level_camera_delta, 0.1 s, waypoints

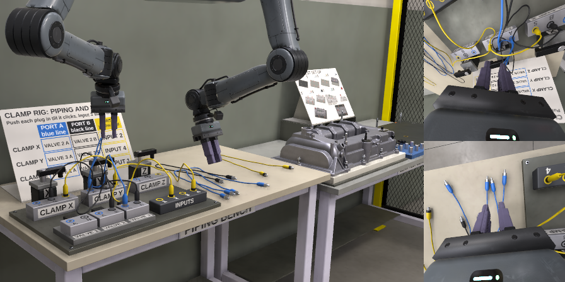R 18 431 1601, 28 92 -27, -69 0 -72, 21. L -297 312 1436, -5 97 22, -98 0 -21, 20. Base. Camera 537, 1 22 97, 100 -2 0

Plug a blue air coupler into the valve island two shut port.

R505541497483502482500 L500500500501500500500 B500500500
